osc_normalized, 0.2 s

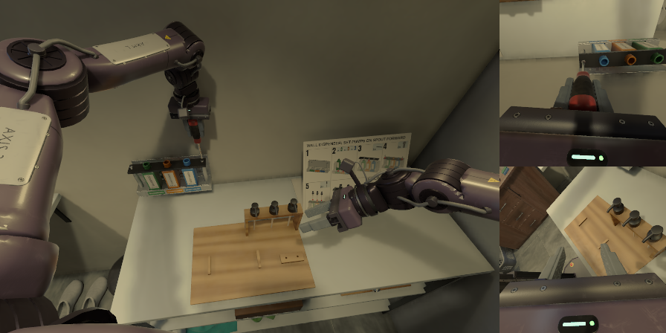R 447 -37 308, -16 73 -67, 91 -16 -38, 56. L 642 349 346, 7 3 -100, -26 96 1, 29. Base. Head 16 47. Camera 133 22 810, 65 19 -73, 28 -96 0

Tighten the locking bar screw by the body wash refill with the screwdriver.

[0.000, 0.000, 0.000, 0.000, 0.000, 0.000, -0.01, -0.009, 0.003, -0.007, 0.047, 0.029, -0.708, 1.00, 0.000, 0.000, 0.000, 0.000, 0.000]
